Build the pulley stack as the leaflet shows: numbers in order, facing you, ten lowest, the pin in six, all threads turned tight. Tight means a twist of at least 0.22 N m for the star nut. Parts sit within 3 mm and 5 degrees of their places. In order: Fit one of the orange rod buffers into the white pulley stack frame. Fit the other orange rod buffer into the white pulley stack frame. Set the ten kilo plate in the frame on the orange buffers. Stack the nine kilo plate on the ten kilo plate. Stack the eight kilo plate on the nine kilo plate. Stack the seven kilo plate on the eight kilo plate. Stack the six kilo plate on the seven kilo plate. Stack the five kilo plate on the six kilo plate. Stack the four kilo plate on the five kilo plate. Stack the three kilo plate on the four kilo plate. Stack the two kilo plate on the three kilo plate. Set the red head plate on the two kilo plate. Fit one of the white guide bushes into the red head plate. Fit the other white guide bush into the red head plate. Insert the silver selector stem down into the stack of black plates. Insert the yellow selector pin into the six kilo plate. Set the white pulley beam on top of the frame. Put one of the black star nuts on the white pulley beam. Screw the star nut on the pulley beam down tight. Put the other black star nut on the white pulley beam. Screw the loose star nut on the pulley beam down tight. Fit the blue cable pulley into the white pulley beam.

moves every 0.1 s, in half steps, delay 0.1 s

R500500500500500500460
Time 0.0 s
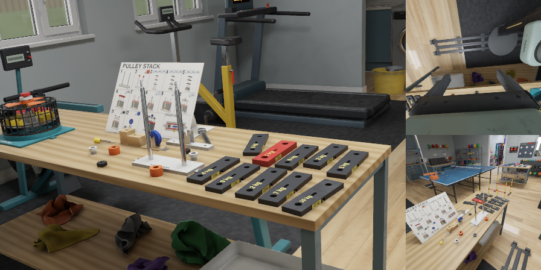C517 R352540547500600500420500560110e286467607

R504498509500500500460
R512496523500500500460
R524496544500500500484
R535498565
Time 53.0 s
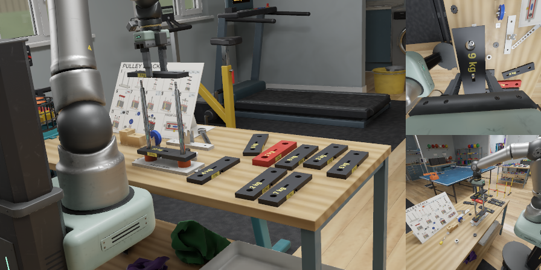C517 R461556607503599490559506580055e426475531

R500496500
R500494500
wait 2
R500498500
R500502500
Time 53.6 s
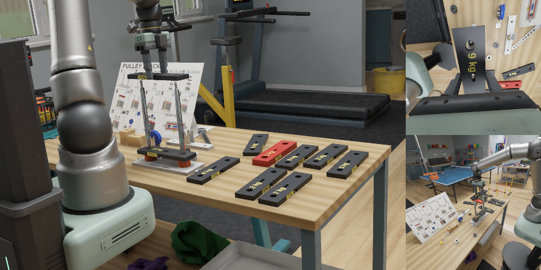C517 R461556607503600490559506581055e426475532

R501504497
R501504497
R500504500
R500504500
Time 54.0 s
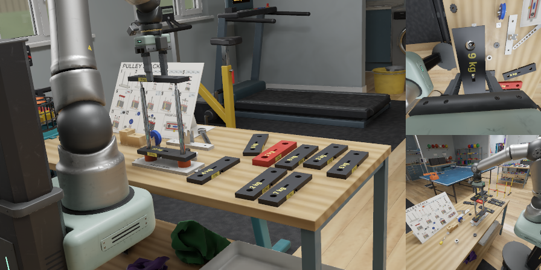C517 R461559607502600490559506581055e426475532

R500504500
R500504500
R500504500
R499504498
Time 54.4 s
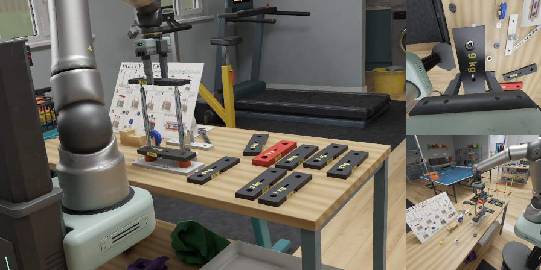C517 R461561607502599490559506581055e426476533

R499504498
R500504500
R500502500
R500502500
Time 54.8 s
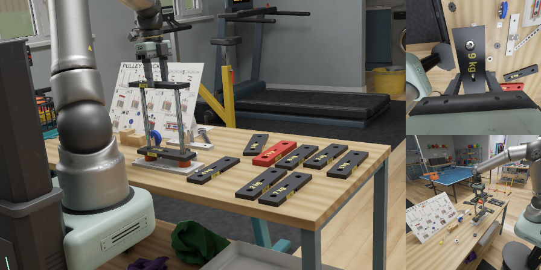C517 R461563607503600490559506581055e426476534

R499504498
R500504500
R500500500
hold
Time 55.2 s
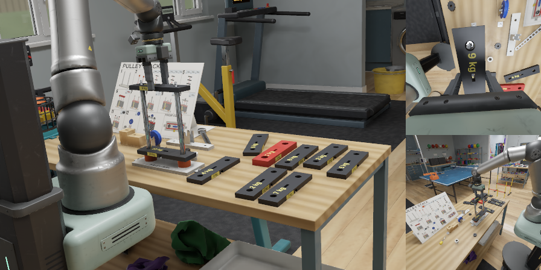C517 R461565607503599490559506580055e426476534

hold
hold
R497510499500498500500
R497528499
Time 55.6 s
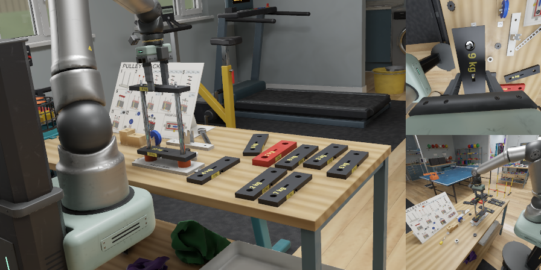C517 R461567607503599490559506581055e425476535

R499546498
R499556498
R500562500
R500562500
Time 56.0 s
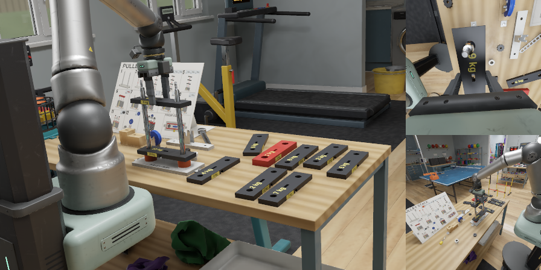C517 R461578607502600490559506581055e425478538

R500562500
R499564498
R499562498
R501562497
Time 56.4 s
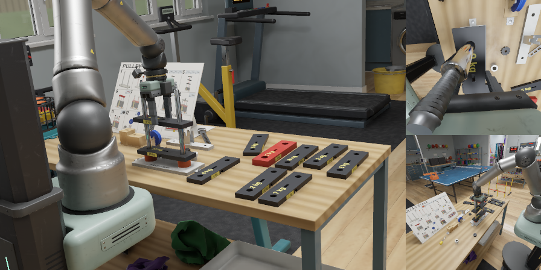C517 R461593607503599490558506581055e424483545

R502562499
R500560500
R499548498
R499534498
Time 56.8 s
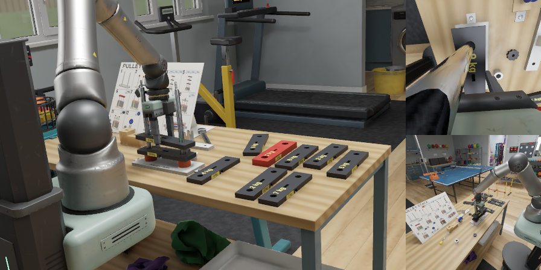C517 R461609607503599490559506581055e425490554

R500520500
R500510500
R500502500
R500498500
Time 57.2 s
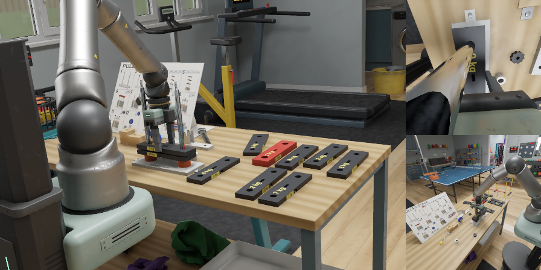C517 R461613607503599490559506581055e425492557

hold
hold
R500494500500500500500
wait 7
R500500500500500500510
R500500500500500500509
R499500498499500503500
hold
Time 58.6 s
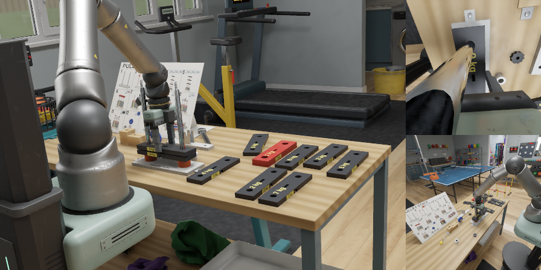C517 R461613607503599490559506581055e425492557

hold
hold
hold
hold
R500482500
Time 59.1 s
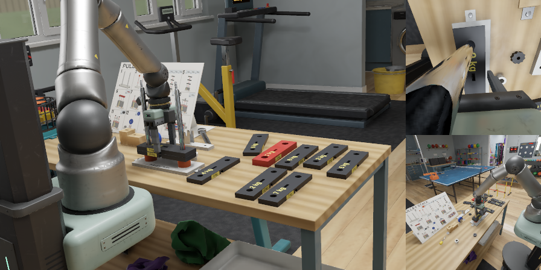C517 R461613606502599490559507581064e426492557

R501462502
R501442502
R501430502
R501424502
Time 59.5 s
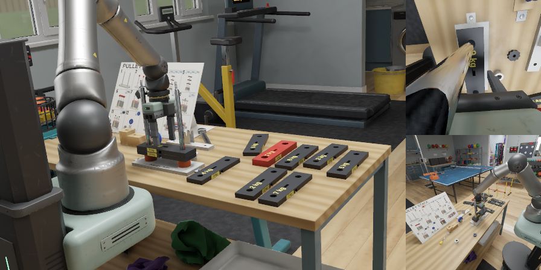C517 R461604607502599490559507581064e425487551

R501424502
R504424503
R501424502
R501424502
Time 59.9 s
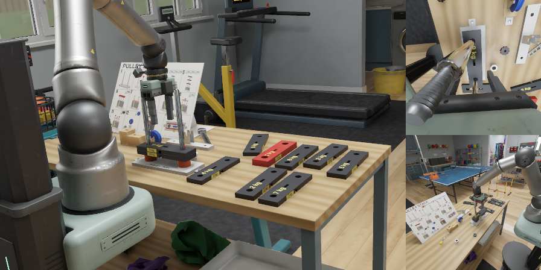C517 R462587607502599490559507581064e425481543

R501424502
R504424503
R502424504
R501424502
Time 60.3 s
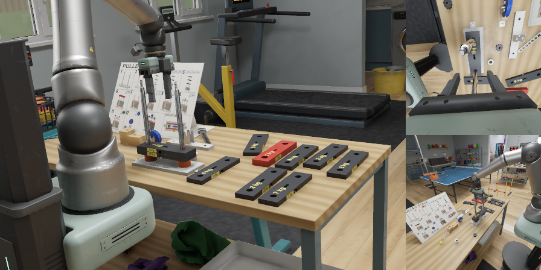C517 R462572608502599490559507581064e426478538

R503424501500498500500
R513424500500494500500
R530428501500488500500
R566450498502470499500
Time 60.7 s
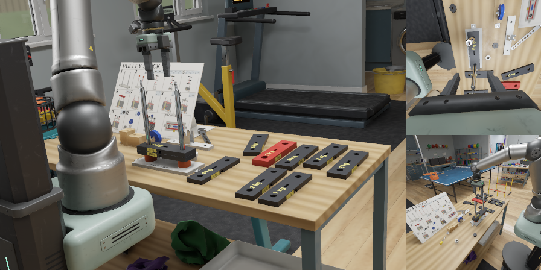C517 R463555608502600490557507582064e428475532

R599474493502450499500
R617498488502442499500
R620514489502444499500
R618526490502448499500
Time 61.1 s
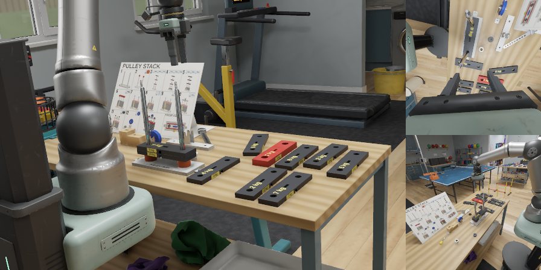C517 R482548606505600493528505596064e435475533

R618536490502450499500
R615542489502452499500e548522529
R611546489503454501500e553526529
R608552488503456501500
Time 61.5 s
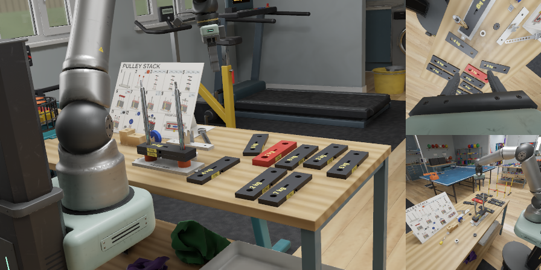C517 R511557604507600497486504599064e449481541

R606556489502458499500
R603562491502458499500
R598568491503456501500
R594574491503456501500
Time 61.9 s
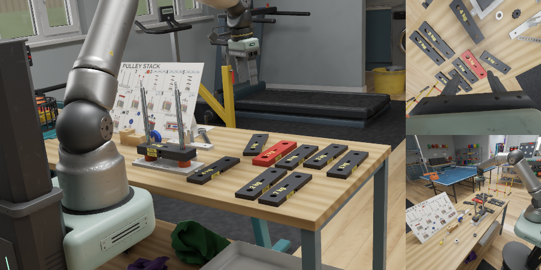C517 R534570602507600501455502589064e465489546

R588580492502456499500
R580588491502458499500
R572594493503460501500
R560598495503466501500
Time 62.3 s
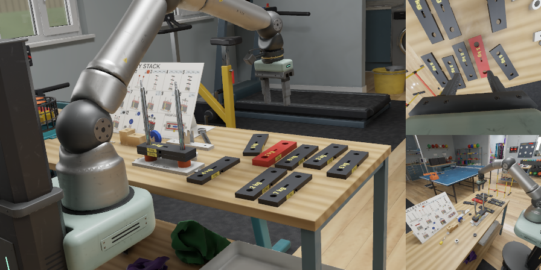C517 R553588600505600504429501570064e482502548

R547598495500476500500
R530586496500486500500
R517572498502492499500
R507548501
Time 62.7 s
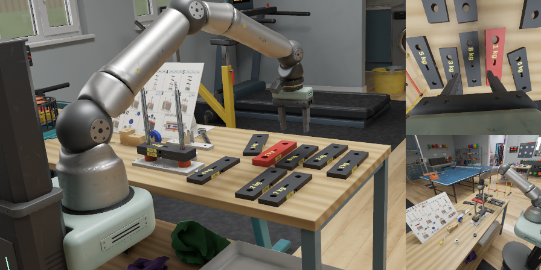C517 R562608599503600505418500557064e492513550

R502530499
R500512500
R500504500
hold
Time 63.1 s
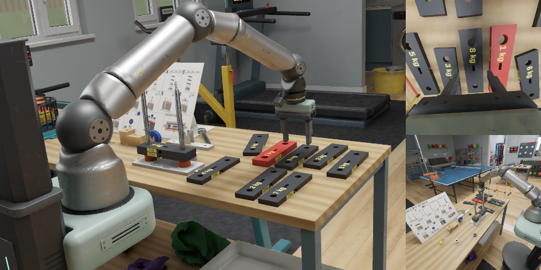C517 R563614599504600506418500557064e493515551

hold
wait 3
R499516498
R499534498
R500546500
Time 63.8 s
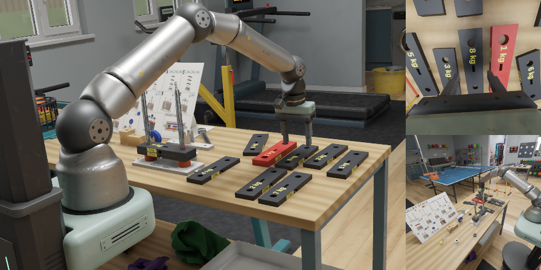C517 R562618599504600506418500557064e493517551

R500546500
R498538501
R500526500
R500512500
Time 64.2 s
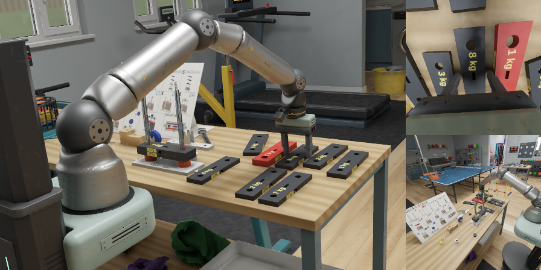C517 R562625599504600506418500557064e495521552

hold
hold
hold
R500500500498500501460
R500500500498500501460
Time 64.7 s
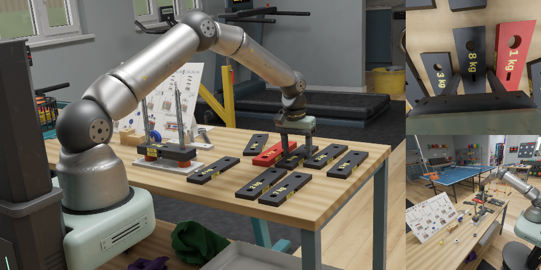C517 R562626599504600506418500557054e495522553

R500500500500500500460
R500500500500500500490
R500494500500500500490
R500484500500500500490
R500468500e487486502
R501452502e487478500
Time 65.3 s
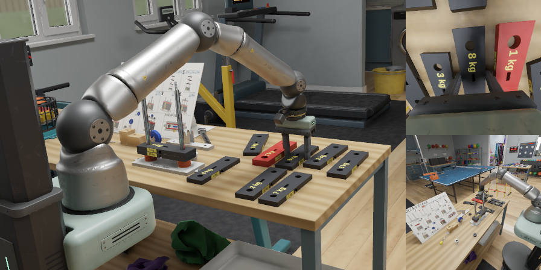C517 R562625598503600505418500557055e494521553

R501448502
R502456499
R500472500
hold
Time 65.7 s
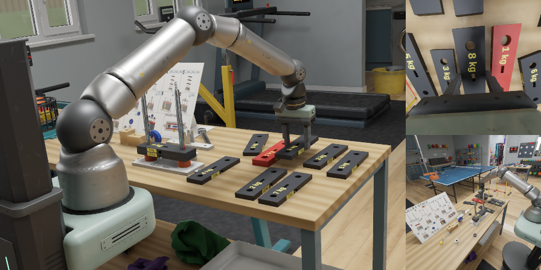C517 R562617599504600505418500557055e492517552

R500492500
hold
hold
R500476500
R498454501
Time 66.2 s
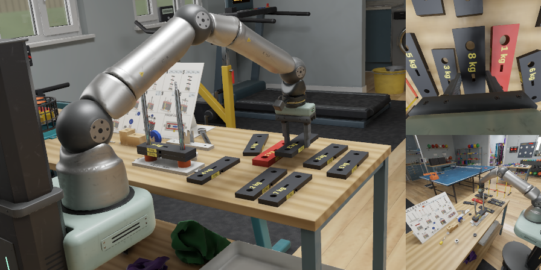C517 R562615599503600505418500557055e492516552

R496426500502502499500
R491408500500506500500
R482394500499510498500
R474390502499512498500
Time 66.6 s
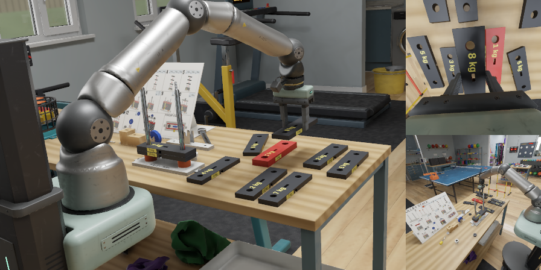C517 R560598599504600505420500561055e487507549

R466388504500518500500
R457392504500524500500
R446398505499530498500
R437404505499534498500
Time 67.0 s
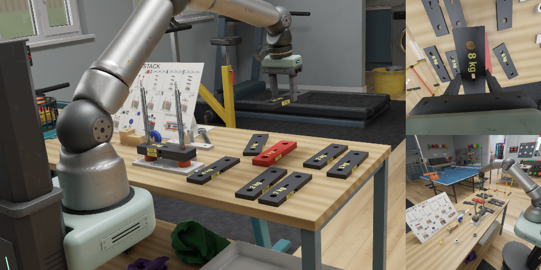C517 R551575600506600504433501574055e477495546

R429412506499538498500
R420420506499540498500
R411428509499538498500
R405436507500538500500
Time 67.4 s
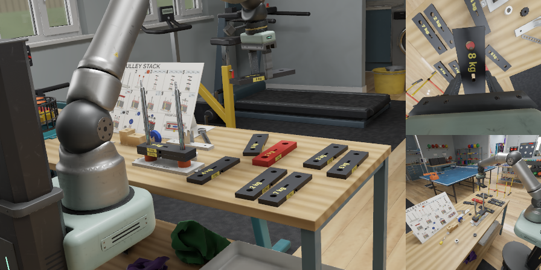C517 R534559601508600501457503590055e462485542

R401446507498540501500
R397454509498540501500e434474484
R394464511497540499500
R391470510497542499500
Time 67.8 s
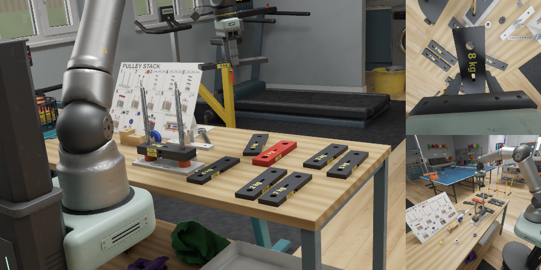C517 R515550603507600498483503598055e451480539

R391478510500542500500
R388486509498544501500
R388492509498546501500
R391500510498548501500
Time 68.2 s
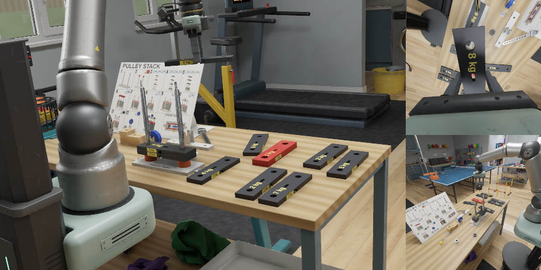C517 R491547605506600494517505598055e439476534

R394508508498550501500
R399516508498548501500
R418522505498538501500
R439526504498526501500
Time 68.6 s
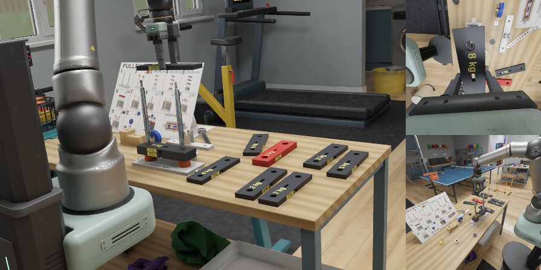C517 R468551606503600491551506586055e431474531

R463522503500514500500
R482516500
R496504500
hold
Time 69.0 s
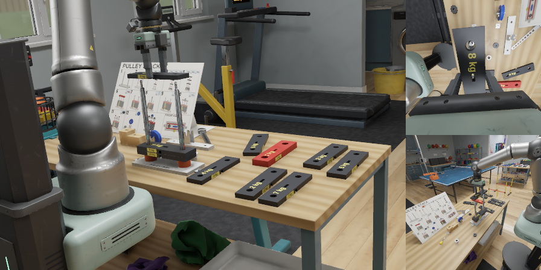C517 R461556607502600491559506581055e428474531

hold
R499494498
hold
R500498500
R500502500498502501500
R499504498
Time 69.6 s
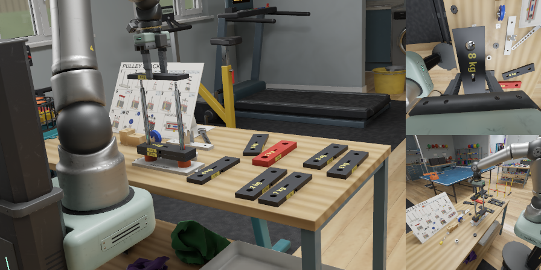C517 R461556607502600491558506581055e428474531

R499504498500500500500
R499504498
R500504500
R500504500
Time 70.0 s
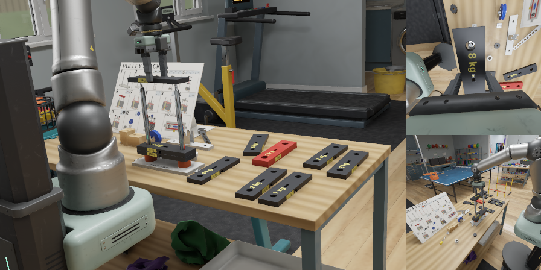C517 R461559607502600490559507580055e428475532

R500504500
R500504500
R500504500
R500502500
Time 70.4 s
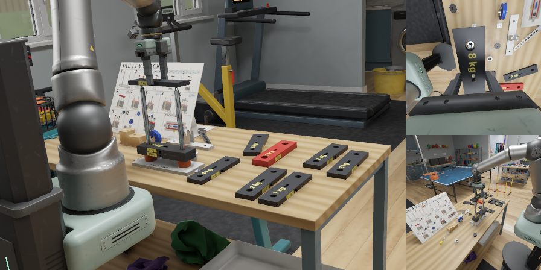C517 R461561607502599490559507580055e428475533

R500502500
R500504500
R499504498
R499504498
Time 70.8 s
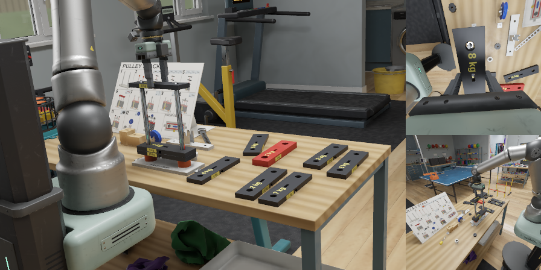C517 R461563607502600490559507580055e428476533

R500504500
hold
hold
hold
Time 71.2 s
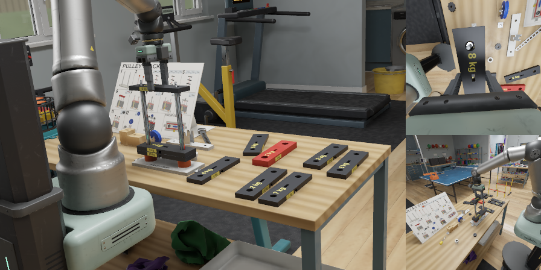C517 R461565607502599490559507580055e428476534

hold
R499508498
R498526496
R498544496
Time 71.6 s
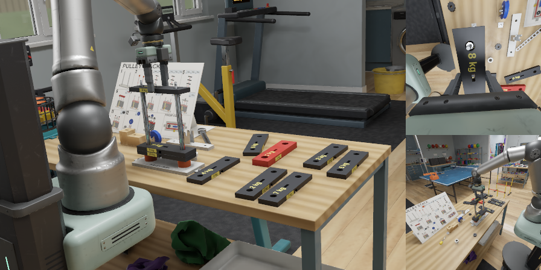C517 R461567607502600490559507580055e428476534

R501552497
R501558497
R499560498
R499560498e491520531
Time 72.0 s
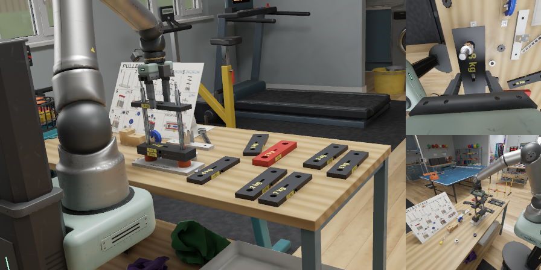C517 R461582607502600491559507580055e427479540

R499560498
R499560498
R499560498
R499558498
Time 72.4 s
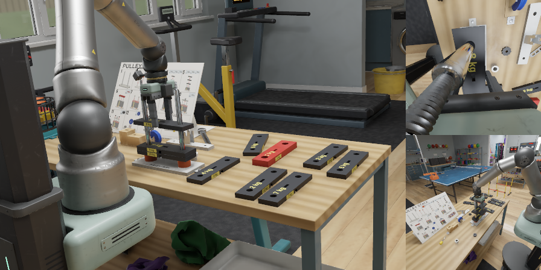C517 R461597606502600490559507580055e426485548

R499554498
R499544498
R499530498
R499518498
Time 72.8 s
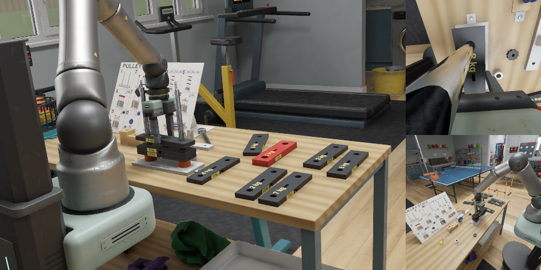C517 R461608607502600490559507580055e426489553

R499510498
hold
hold
hold
R500494500500500500500
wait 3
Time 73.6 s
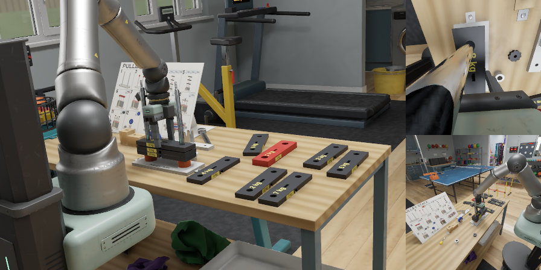C517 R461610606502600490559506580055e426490554

R500500500500500500510
R499500498501500502509
hold
hold
hold
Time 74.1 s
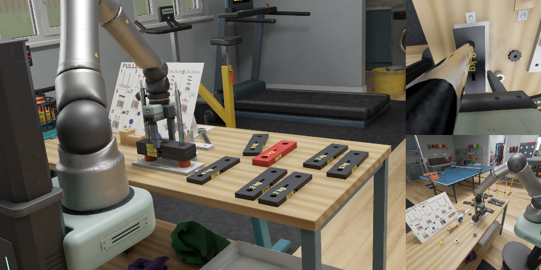C517 R461610606502600491559506580064e427490554

hold
R500482500
R501462502
R501442502
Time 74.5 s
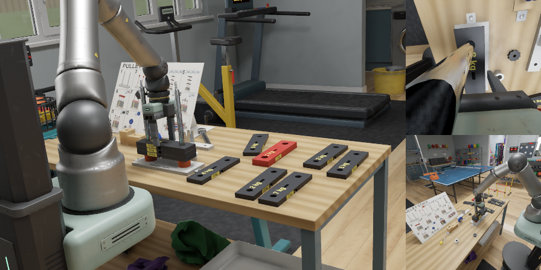C517 R461607606502600491559506580064e427489553

R501432502
R503424501
R503424501
R502424504
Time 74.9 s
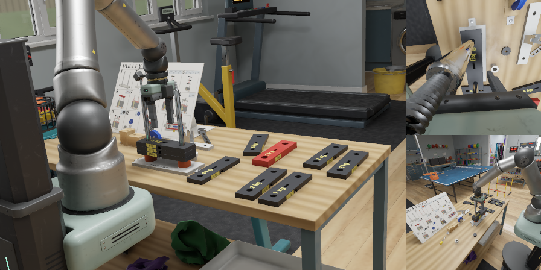C517 R461590607502600491559506580064e427482544

R501424502
R501424502
R501426502498498501500
R502426504
